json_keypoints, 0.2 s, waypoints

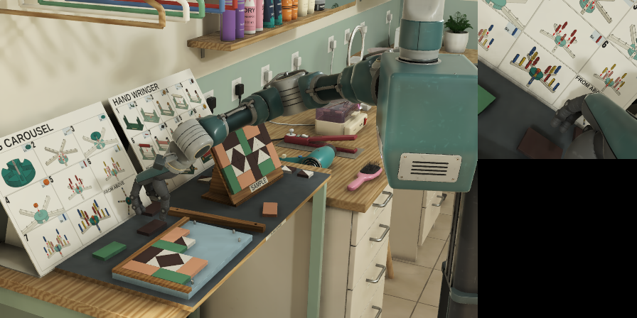R 604 -193 940, 2 0 -100, 92 -39 2, 47, tips 15 16 125, 24 78 125, 6 78 125, -10 41 66, -22 39 59. Base. Camera 245 1249 1609, 10 -93 -34, -99 -11 1
{"arm": {"points": [601.8, -192.8, 1059.6, 573.1, -179.9, 939.0, 635.0, -206.1, 940.2], "thumb": [15.2, 15.7, 124.5], "index": [23.7, 77.7, 125.5], "middle": [6.5, 78.2, 124.9], "ring": [-9.9, 40.6, 65.8], "little": [-21.6, 38.6, 59.2]}, "base": [0.0, 0.0, 0.000]}

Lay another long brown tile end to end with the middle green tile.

{"arm": {"points": [601.8, -192.4, 1035.7, 572.5, -179.0, 915.3, 634.4, -206.1, 916.2], "thumb": [15.3, 15.5, 124.5], "index": [23.7, 78.2, 125.5], "middle": [6.5, 78.3, 124.9], "ring": [-9.9, 40.7, 65.1], "little": [-21.4, 38.6, 59.3]}}
